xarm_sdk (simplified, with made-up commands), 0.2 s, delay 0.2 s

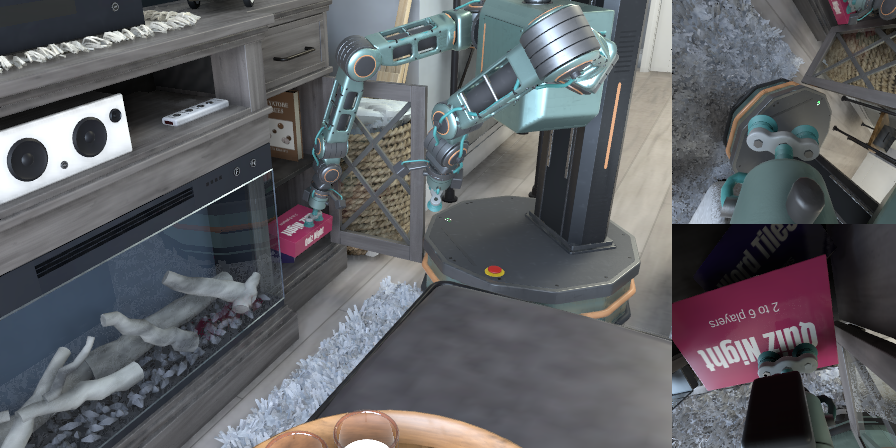R 533 -321 237, 24 -23 -95, -71 -70 -1, 0. L 339 183 503, -11 -55 -83, -35 -76 55, 40. Camera 826 1427 1095, -18 -88 -44, -97 22 -4
right.set_servo_cartesian([532.6, -320.9, 236.7, -179.3, -19.0, -45.9])
right.set_gripper_position(0)
left.set_servo_cartesian([338.6, 182.6, 502.6, 146.5, -6.1, -20.5])
left.set_gripper_position(850)

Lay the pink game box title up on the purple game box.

right.set_servo_cartesian([554.8, -347.2, 232.3, -178.9, -20.0, -46.0])
left.set_servo_cartesian([338.5, 182.6, 502.7, 146.6, -6.1, -20.5])
